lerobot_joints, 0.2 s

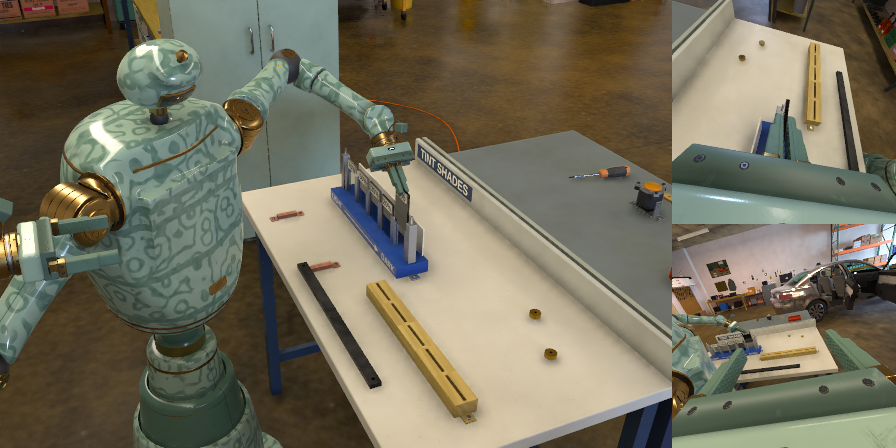R joints -2 48 74 132 -77 99 -47, 255 -350 478, 59 81 -7, 81 -58 3, 110. L joints 61 110 -79 111 -40 41 -87, 381 466 217, 62 -49 -61, -62 -78 0, 4. Torso joints 389. Base. Camera 1016 -932 1025, -44 74 -51, 86 50 -2
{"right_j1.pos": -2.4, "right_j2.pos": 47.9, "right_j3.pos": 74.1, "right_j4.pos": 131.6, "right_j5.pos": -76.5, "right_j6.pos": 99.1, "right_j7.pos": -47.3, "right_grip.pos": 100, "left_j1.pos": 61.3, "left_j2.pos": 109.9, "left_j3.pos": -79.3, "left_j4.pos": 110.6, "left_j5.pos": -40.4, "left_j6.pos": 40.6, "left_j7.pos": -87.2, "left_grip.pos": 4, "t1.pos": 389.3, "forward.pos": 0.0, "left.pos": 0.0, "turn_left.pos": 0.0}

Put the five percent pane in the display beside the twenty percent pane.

{"right_j1.pos": -2.4, "right_j2.pos": 47.9, "right_j3.pos": 74.1, "right_j4.pos": 131.6, "right_j5.pos": -76.5, "right_j6.pos": 99.0, "right_j7.pos": -47.2, "right_grip.pos": 100, "left_j1.pos": 61.7, "left_j2.pos": 108.9, "left_j3.pos": -81.3, "left_j4.pos": 109.9, "left_j5.pos": -39.3, "left_j6.pos": 39.6, "left_j7.pos": -88.8, "left_grip.pos": 0, "t1.pos": 389.3, "forward.pos": 0.0, "left.pos": 0.0, "turn_left.pos": 0.0}
